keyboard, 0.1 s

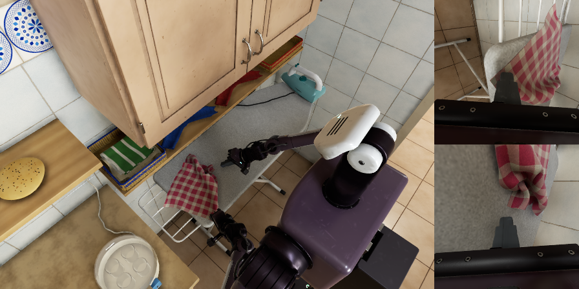R 12 1227 765, -73 67 10, -66 -74 9, 0. L -39 1244 507, -43 70 57, -43 -71 56, 0. Base. Camera 2140, -1 81 58, 100 2 0

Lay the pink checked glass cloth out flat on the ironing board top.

R> a3 f1 s2
